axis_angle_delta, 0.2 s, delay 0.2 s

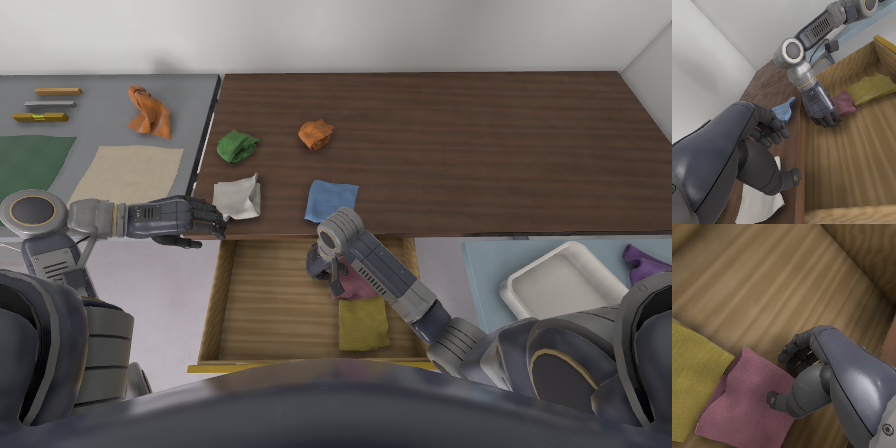R 304 4 710, 0 -44 -90, 0 90 -44, 41, tips 15 19 125, 21 75 125, 4 75 126, -12 75 121, -28 76 109. L 319 262 902, 9 -33 -94, -26 90 -34, 43, tips 15 -18 124, 21 -76 125, 4 -75 125, -12 -76 121, -28 -77 109. Base. Head 0 63. Camera 95 1 1413, 45 0 -89, 0 -100 0

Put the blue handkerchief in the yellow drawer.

right position: -0.1 0.7 1.0; rotation: 0.94 0.10 0.34 1.4; gripper: 3.2; thumb: 0.0 0.8 -0.1; index: 0.0 -0.3 0.0; middle: 0.0 -0.3 0.0; ring: 0.0 -0.3 0.0; little: 0.0 -0.3 0.0
left position: 0.0 0.0 0.0; gripper: 4.3; thumb: 0.0 0.0 0.0; index: 0.0 -0.1 0.0; middle: 0.0 -0.1 0.0; ring: 0.0 0.0 0.0; little: 0.0 0.0 0.0
head: -0.1 0.0
